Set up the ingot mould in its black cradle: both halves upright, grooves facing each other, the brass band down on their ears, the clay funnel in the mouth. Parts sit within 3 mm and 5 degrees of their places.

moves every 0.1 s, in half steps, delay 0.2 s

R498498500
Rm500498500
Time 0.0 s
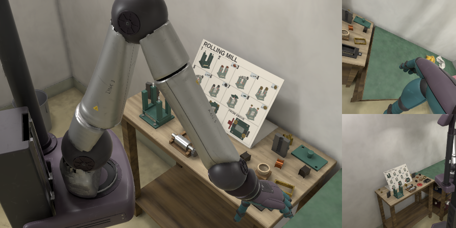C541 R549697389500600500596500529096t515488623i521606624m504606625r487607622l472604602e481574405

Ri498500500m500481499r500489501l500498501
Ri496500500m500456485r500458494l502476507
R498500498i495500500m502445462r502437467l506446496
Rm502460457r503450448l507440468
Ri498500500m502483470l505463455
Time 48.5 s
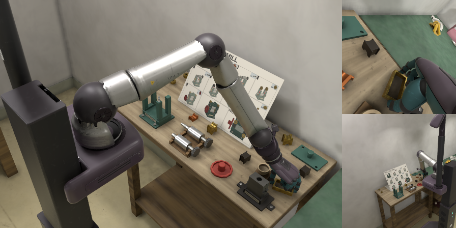C541 R595763463500600500589500454043t515508624i515588626m506543568r490541560l479540555e521639484

R459378489500528500500m500500497r500501498l500501498e471378459
R439380485500530500500
R421392479500530502500
R404420476500530502500m500501499r499501499l500501499
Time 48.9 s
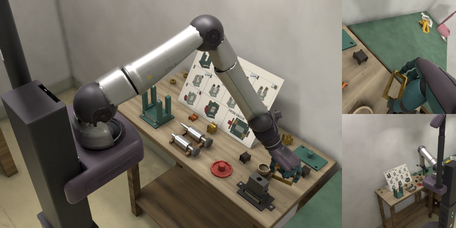C541 R591746462501600500582499443043t515508624i515588626m506543565r491541558l479541552e518623481

R396454473500528502500
R406498476500524502500
R425528480500520502500
R455544486
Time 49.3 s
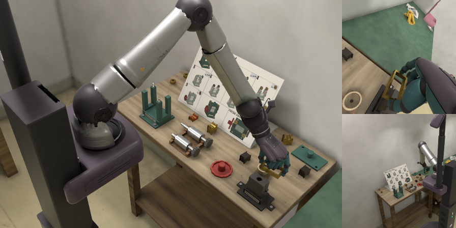C541 R577734459500600500572500430044t515508624i515588626m506544563r490542557l478542551e510608480

R477544492500508500500e508536529
R490530495e509528517
Rm500501499r500501499e507516507
R498504498
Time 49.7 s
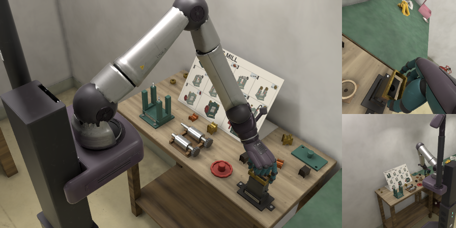C541 R570741457500600500567500425044t515508624i515588626m506544563r490542557l478542551e508611486

hold
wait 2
R498502500
R498508500
R498512500
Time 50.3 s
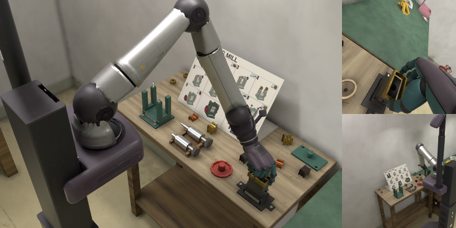C541 R569742456500600500566500425044t515508624i515588626m506545562r490543556l478542551e509612487

R498512500
R498512498
R498512498
R498512498
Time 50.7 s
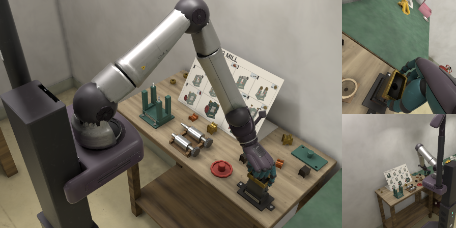C541 R569744457500600500566500425044t515508624i515588626m506545562r490543556l478542551e509614488

R498514498
R498514498
R498514498
R498512500
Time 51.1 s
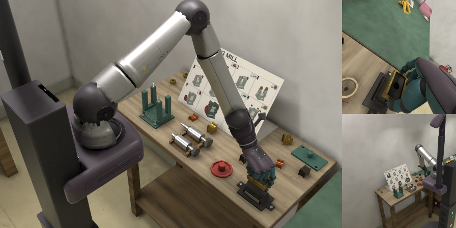C541 R569746457500600500566500425044t515508624i515588626m506545562r490543556l478542551e510616489

R498512500
R498512500
R498512498
R498512498
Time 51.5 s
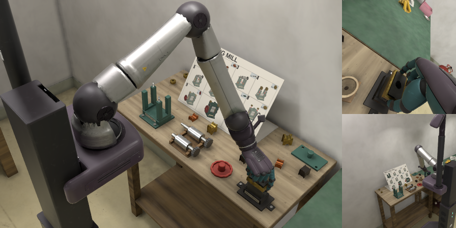C541 R569748457500600500566500425044t515508624i515588626m506545562r490543556l478542551e510619491

R498512498
R498512498
R498512500
hold
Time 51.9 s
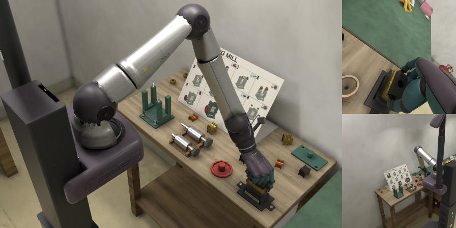C541 R569750457500600500566500425044t515508624i515588626m506545562r490543556l478542551e510621492

R498506500
R498498498
hold
hold
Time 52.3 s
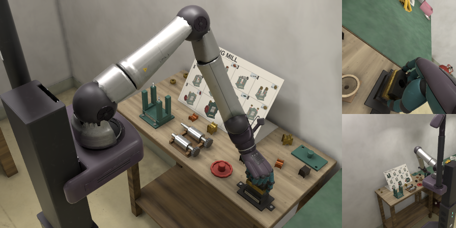C541 R569751457500600500566500425044t515508624i515588626m506545562r490543556l478542551e511622492

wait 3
R498500500t500510500i501489500
Rt500501500i500499500
Rt500498500i500502500
Rt500496500i500504500
Rt500491500i500507500m500499502r500499502l500499501
Ri500507500m500498507r500499504l501498503
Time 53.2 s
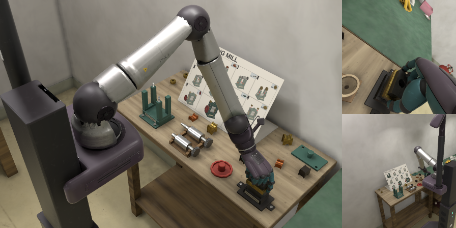C541 R569751457500600500566500425047t515506624i515591625m506545562r490543556l478542551e511622492

Ri500502500m500498507l501498505
Rm500499507r500499506l500500504
R500490498m500500505l500500503
R498474498m500501504r500499505
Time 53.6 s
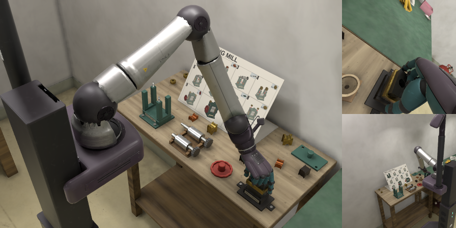C541 R569751457500600500566500425057t515498624i515596626m506543569r490542560l479540555e511622492

R500450500r500500502l500500502
R500428504r500500502
R508418519
R518424544l501500501
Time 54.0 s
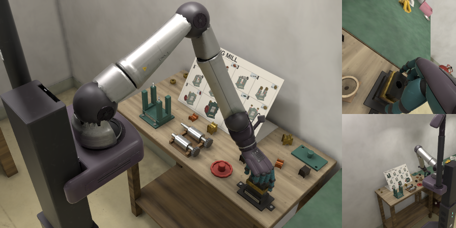C541 R569747457500600500566500425057t515498624i515596626m506544574r490541565l478540558e510619491

R532450571500498500500
R542486594l501499501e511504487
R544524600
R539558590
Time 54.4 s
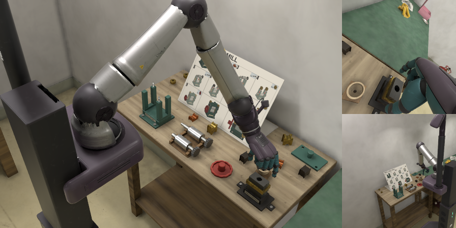C541 R573736464500600500567500425057t515498624i515596626m506544574r490541566l479540559e507609486

R528570569500500500500
R518568544
R508552523
hold
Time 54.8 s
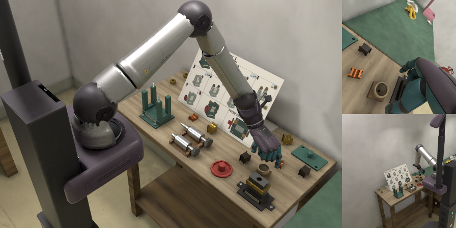C541 R579744478500600500567500426057t515498624i515596626m506544574r490540566l479539559e511616488

hold
R500502500
hold
hold
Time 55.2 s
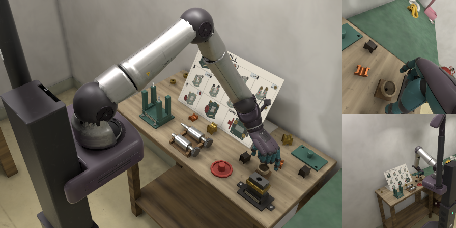C541 R580750480500600500567500426057t515498624i515596626m506544574r490540566l479539559e513623490

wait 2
R498510498t500511500i500490500
R498524498t500512500i500489500
R498538498t500511500i500490500
R500544498t500503500i500498500
R500542498t500509500i501492500m500500498r500500498l500500498
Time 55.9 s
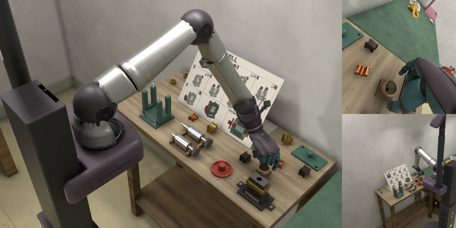C541 R580752480500600500567500426043t515507624i515586626m506544574r490540566l479539559e513624490

R500536500t500502500i500497500m500499500r500499500l499500500
R498524500t501509499i501490499m500500499r500500498l500500499e508522499
Rt500498500i500502500m500500501r500500501l500500501
Rt500497500m500500501
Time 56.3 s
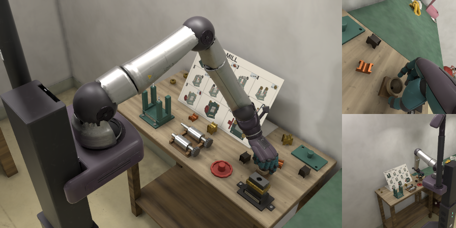C541 R580758480500600500567500426033t515514624i515580626m506543573r490540565l478539559e514630492

hold
R498498498
hold
Rt500506500i500495500
hold
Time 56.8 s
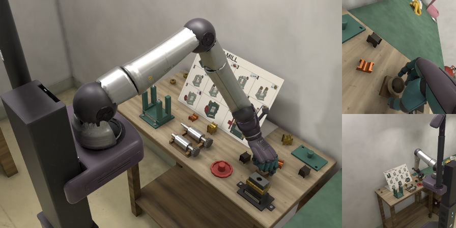C541 R580759480500600500567500426036t515512624i515582626m506543574r490540566l478539559e515631492

Ri500495500
Rt500504500i500494500
Rt500504500i500494500
Ri500494500
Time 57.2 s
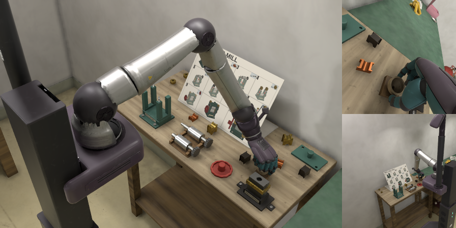C541 R580759480500600500567500426028t515517624i515576626m506543574r490540566l478539559e515631492

Rt500502499i500497499
Rt500506499i501493498m500500498r500500498l501500499
Rt500511498i501489497m500500497r500500497l501500497
Rt501512498i501489498m500500497r500500497
R498490498m500500497r500500497l501500497
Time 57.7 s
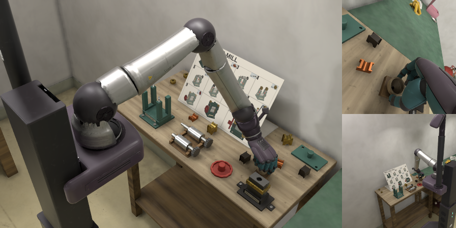C541 R580759480500600500567500426025t515518624i515573625m506543574r490540566l478539559e515631492

R498474498m500500497r500500497
R498452496i501489498m500500497r500500497l501501498
R497428494m500500497r500500497l500500498
R491406483
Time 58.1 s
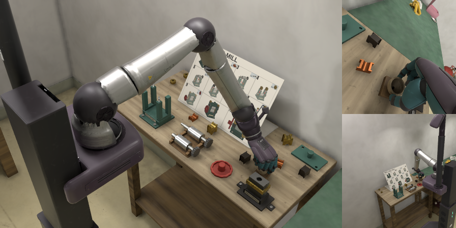C541 R580758480500600500567500426024t515519624i515572625m506544570r490540562l479539555e515630491

R486388471m500500497r500501497l500500498
R480384454e469396457
R471388435m500500497
R463412419m500501498r499501499l500501499
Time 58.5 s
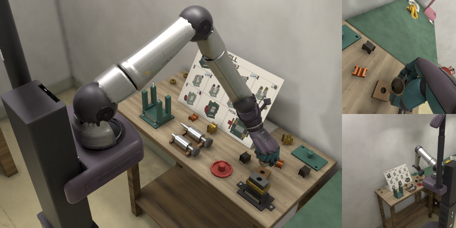C541 R579746478500600500567500426024t515519624i515572625m506544566r490540559l479539553e511619489

R458444404
R457482408
R464516423r500501499l500501499
R476538448
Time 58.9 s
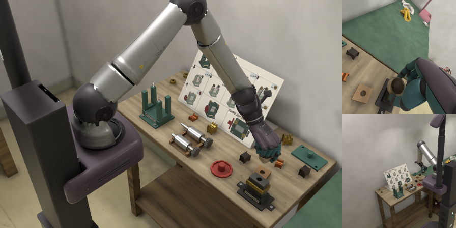C541 R574730467500600500567500426024t515519624i515572625m506544563r490541557l479540552e506604482

R486544471
R493538487
hold
hold
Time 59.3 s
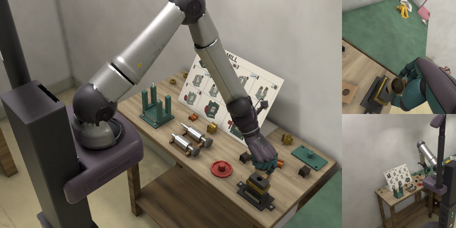C541 R570734457500600500567500426024t515519624i515572625m506545563r490542556l478541551e506606484

hold
hold
hold
R500504498e507502493
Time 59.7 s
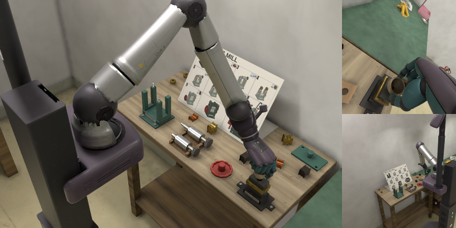C541 R569737456500600500567500426024t515519624i515572625m506545563r490542556l478541551e507609486

R500508498e508506495
R500512498e508510497
R500512498e506512502
R498512498e505514506
R498512498e505514506
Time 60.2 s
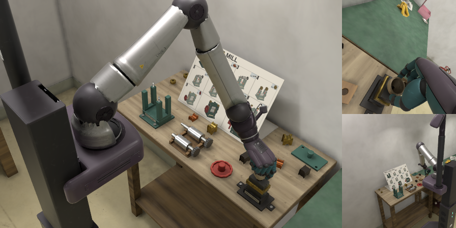C541 R570739456500600500567500426024t515519624i515572625m506545563r490542556l478541551e508609486

R498512498e505514508
R498512500e505514506
R498508500e504510504
Re502506502
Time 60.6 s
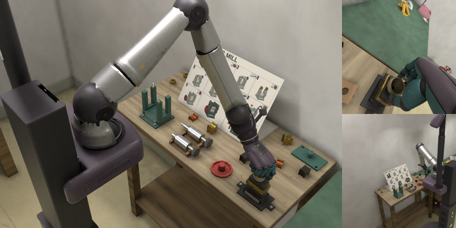C541 R570741456500600500567500426024t515519624i515572625m506545563r490542556l478541551e508611487

R498504500
R498498498
hold
hold
R500500500
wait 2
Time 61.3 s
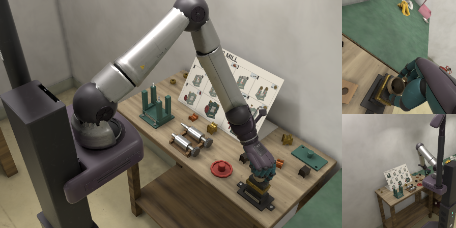C541 R570741456500600500567500426024t515520624i515572625m506545563r490542556l478541551e509612487

Rt500509499i501491499r500501500
Rt500503500i500497500
Rt500499500i500501500r500499500
Rt500497500i500503500r500499500
Rt500495500i500505500
Rt500490500i500511500m500499504r500498502l501498502
Rt500493500i500509500m500499507r500499506l500498505
Ri500505500m500499507r500499505l500499504
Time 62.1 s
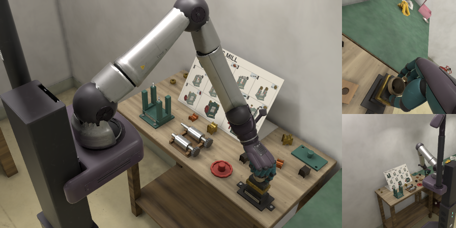C541 R570741456500600500567500426029t515516624i515576625m506545563r490542556l478541551e509612487

Rm500500506l500500503
Rm500500504r500500502l500501503
R498498498r500500502
R498484498m500500502r500500502l500500502
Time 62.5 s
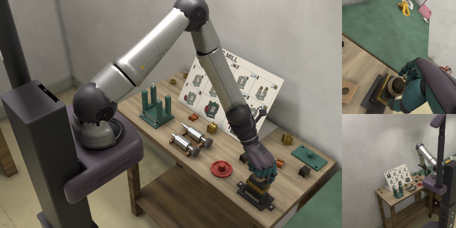C541 R570741456500600500567500426039t515510624i515584626m506543571r490540561l478540555e509612487

R498468498r500500502
R496442498r500500502l501500501
R493424493r500500502l501500501
R478412480
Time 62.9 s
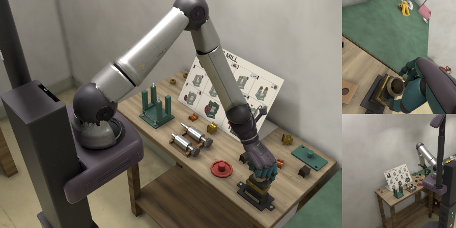C541 R570739456500600500567500426040t515509624i515584626m506543574r490540564l478540558e508610486

R461412467l500499501
R444426451e451426462
R436442445e452440472
R442460447e461456481
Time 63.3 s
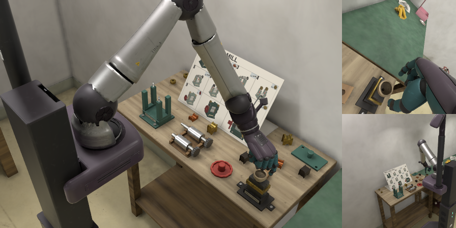C541 R567727454500600500567500426040t515509624i515584626m506543574r490540566l479540559e502599481

R453472458e470470494
R470484475e482482497
Re492492499
hold
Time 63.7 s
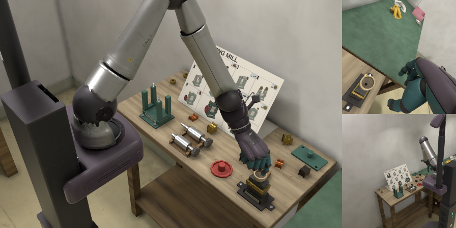C541 R559719446500600500567500426040t515509624i515584626m506543574r490540566l478539560e495591477

hold
R498498498
hold
hold
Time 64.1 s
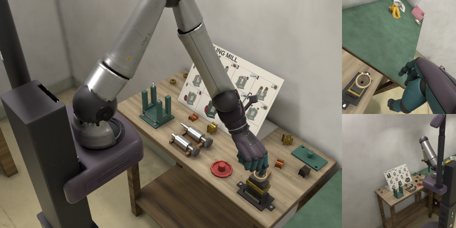C541 R557718445500600500567500426040t515509624i515584626m506543574r490540566l478539560e494590477

hold
hold
hold
hold
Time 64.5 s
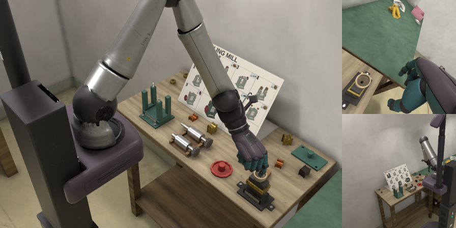C541 R557718445500600500567500426040t515509624i515584626m506543574r490540566l478539560e494590477

hold
hold
hold
hold
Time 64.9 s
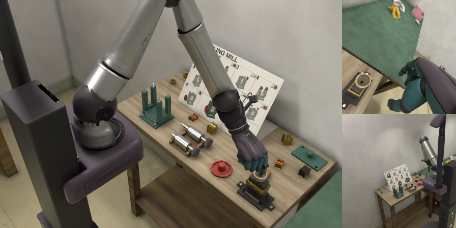C541 R557718445500600500567500426040t515509624i515584626m506543574r490540566l478539560e494590477

done
